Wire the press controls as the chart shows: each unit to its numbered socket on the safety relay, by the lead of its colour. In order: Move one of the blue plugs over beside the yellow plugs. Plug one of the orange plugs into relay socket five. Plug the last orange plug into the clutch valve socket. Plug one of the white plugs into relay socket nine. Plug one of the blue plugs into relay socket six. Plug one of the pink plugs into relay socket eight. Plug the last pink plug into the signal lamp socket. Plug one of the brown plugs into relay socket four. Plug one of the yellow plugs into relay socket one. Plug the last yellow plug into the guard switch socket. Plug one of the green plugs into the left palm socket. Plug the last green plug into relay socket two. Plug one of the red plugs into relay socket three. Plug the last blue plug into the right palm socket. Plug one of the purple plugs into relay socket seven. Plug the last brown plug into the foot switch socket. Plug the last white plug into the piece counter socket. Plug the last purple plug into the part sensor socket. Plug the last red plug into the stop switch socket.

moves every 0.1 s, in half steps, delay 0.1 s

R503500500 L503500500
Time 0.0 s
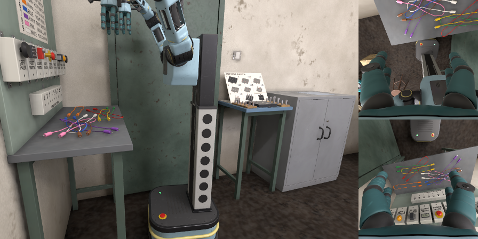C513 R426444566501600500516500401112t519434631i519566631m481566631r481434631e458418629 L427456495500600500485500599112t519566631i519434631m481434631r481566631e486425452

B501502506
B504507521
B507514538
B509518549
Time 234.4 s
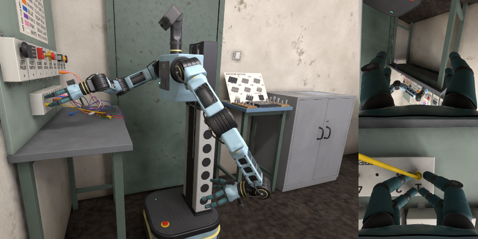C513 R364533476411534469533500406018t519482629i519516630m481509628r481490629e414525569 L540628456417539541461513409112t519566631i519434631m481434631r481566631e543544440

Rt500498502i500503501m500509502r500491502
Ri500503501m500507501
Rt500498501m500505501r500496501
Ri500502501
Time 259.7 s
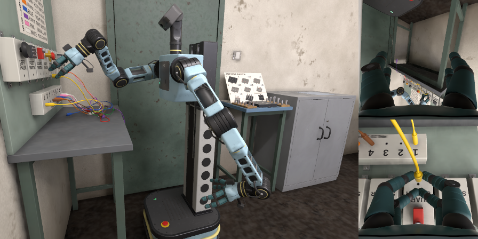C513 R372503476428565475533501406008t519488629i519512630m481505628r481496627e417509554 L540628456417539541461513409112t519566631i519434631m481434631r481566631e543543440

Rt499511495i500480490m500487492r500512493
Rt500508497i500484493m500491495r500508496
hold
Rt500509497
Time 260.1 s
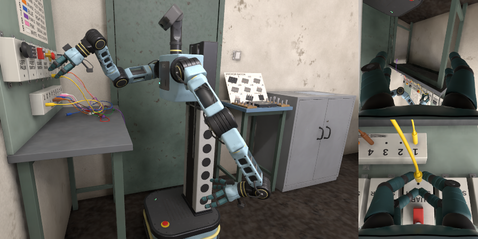C513 R372503476428564475533501406009t519487630i519513630m481506628r481495628e417510554 L540628456417539541461513409112t519566631i519434631m481434631r481566631e543544440

hold
hold
hold
hold
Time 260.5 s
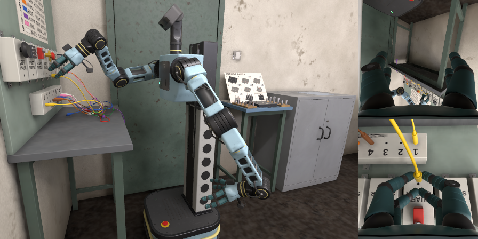C513 R372503476428564475533501406010t518487630i519512630m481506628r481495628e417510554 L540628456417539541461513409112t519566631i519434631m481434631r481566631e543544440

hold
hold
R493496500496504508500
R483494497493508515500
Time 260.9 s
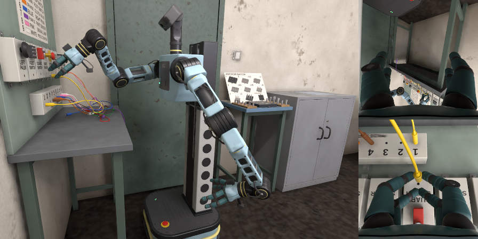C513 R372503476427564475533500406010t518487630i519512630m481506628r481495628e417510554 L540628456417539541461513409112t519566631i519434631m481434631r481566631e543544440

R479494495
R479496495497504507500
hold
R496498501
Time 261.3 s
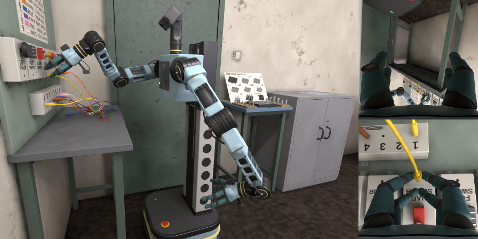C513 R368502475423559476529500404010t518487630i519512630m481506628r481495628e417509553 L540628456417539541461513409112t519566631i519434631m481434631r481566631e543544440

R500498503
hold
hold
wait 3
R497500502498500504500
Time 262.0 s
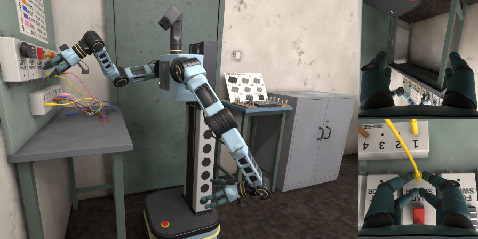C513 R367502475423559476529500404010t518487630i519512630m481506628r481495628e417509553 L540628456417539541461513409112t519566631i519434631m481434631r481566631e543544440

R491500501496500508500
R487500499
R487498499497500507500
R493496500496500515500
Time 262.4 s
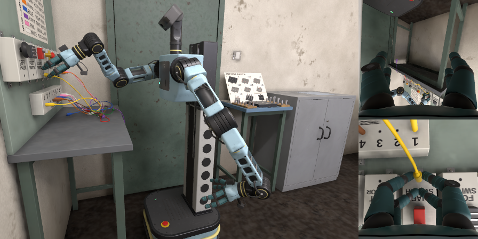C513 R365503474421556475529499404010t518487630i519512630m481506628r481495628e416510554 L540628456417539541461513409112t519566631i519434631m481434631r481566631e543544440

R501496502493500525500
R505494504491500526500
R504494502491500521500t500513494i499481491m500487493r500513493
Rt500516493i499477488m500483490r500517491
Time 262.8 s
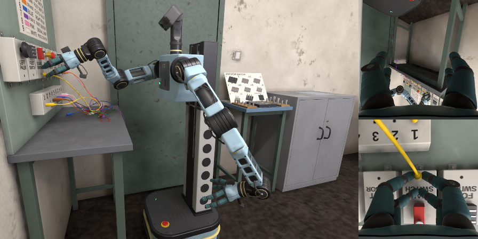C513 R365502474414544473529500404010t518487630i519512630m481506628r481495628e416512556 L540628456417539541461513409112t519566631i519434631m481434631r481566631e543544440

R498496501t500518491i499474485m500480487r500520488
R493498500t500520490i499471482m500477485r500523485
R489498498t500522488i499468479m500474481r500525482
R483498497t500523487i499466477m500472480r500527480
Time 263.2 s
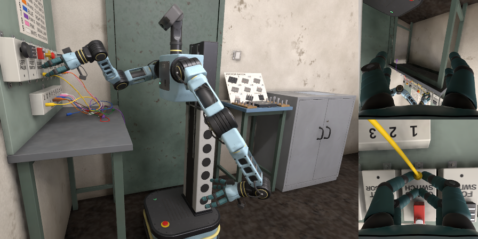C513 R365502474413541473529499404008t519488629i519512630m481506628r481496627e415514557 L540628456417539541461513409112t519566631i519434631m481434631r481566631e543543440

R480496497500500503500i499466478r500526481
R480498497497500507500t500522488i499466478
R482500498495500513500
R482502498494500516500
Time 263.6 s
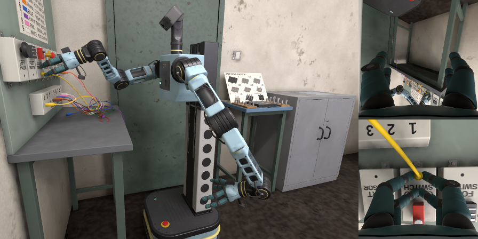C513 R364501473412539472530499404008t520488629i519512630m481505628r481496627e416513557 L540628456417539541461512409112t519566631i519434631m481434631r481566631e543543440

R484502499493500517500
R484502499493500517500
R487500499493500517500
hold
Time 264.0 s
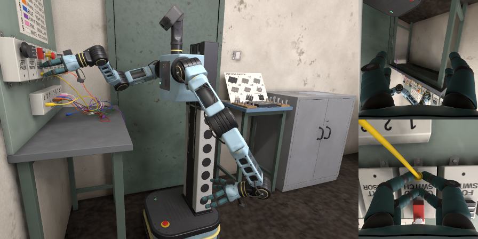C513 R364501473409529471530498405008t520488629i519512629m481505628r481496627e415515559 L540628456417539541461512409112t519566631i519434631m481434631r481566631e543543440

hold
hold
R497500502
R505498507
